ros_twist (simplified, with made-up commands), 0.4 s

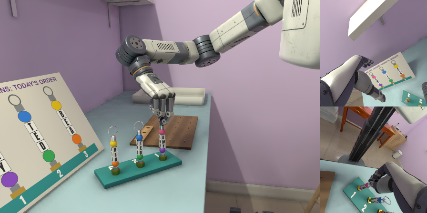R 419 -102 141, -1 0 -100, -88 48 1, 0, tips 14 46 122, 22 50 125, 5 52 124, -10 40 63, -21 39 57. L 625 -18 495, 0 0 -100, -100 0 0, 96, tips 15 12 123, 21 -106 124, 4 -106 125, -13 -107 122, -28 -104 102. Camera 281 565 364, 21 -94 -26, -98 -21 -2

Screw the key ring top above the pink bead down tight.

right_twist: {linear: {x: -0.002, y: 0.003, z: 0.001}, angular: {x: -0.01, y: 0.00, z: -1.56}}
right_gripper: {position: 0.000}
right_thumb: {thumb_x: 0.001, thumb_y: -0.002, thumb_z: 0.003}
right_index: {index_x: 0.000, index_y: 0.000, index_z: 0.000}
right_middle: {middle_x: 0.000, middle_y: 0.000, middle_z: 0.000}
right_ring: {ring_x: 0.000, ring_y: 0.000, ring_z: -0.008}
right_little: {little_x: 0.001, little_y: 0.000, little_z: -0.006}
left_twist: {linear: {x: 0.000, y: 0.000, z: 0.000}, angular: {x: 0.00, y: 0.00, z: 0.00}}
left_gripper: {position: 0.096}
left_thumb: {thumb_x: 0.000, thumb_y: 0.000, thumb_z: 0.000}
left_index: {index_x: 0.000, index_y: 0.000, index_z: 0.000}
left_middle: {middle_x: 0.000, middle_y: 0.000, middle_z: 0.000}
left_ring: {ring_x: 0.000, ring_y: 0.000, ring_z: 0.000}
left_little: {little_x: 0.000, little_y: 0.000, little_z: 0.000}
